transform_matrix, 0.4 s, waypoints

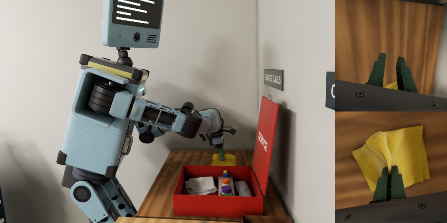R 519 108 824, 19 -2 -98, -20 -98 -2, 4. L 466 319 877, 49 7 -87, 81 -40 43, 20. Base. Camera 285 -1179 1285, -2 99 -16, 100 1 -6
right matrix: 0.962 -0.197 0.187 0.519 -0.197 -0.980 -0.020 0.108 0.187 -0.018 -0.982 0.824; gripper: 0.004
left matrix: 0.314 0.812 0.491 0.466 0.914 -0.398 0.074 0.319 0.256 0.426 -0.868 0.877; gripper: 0.020
base: 0.000 0.000 0.000

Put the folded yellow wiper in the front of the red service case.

right matrix: 0.962 -0.197 0.187 0.488 -0.196 -0.980 -0.019 0.092 0.187 -0.019 -0.982 0.930; gripper: 0.000
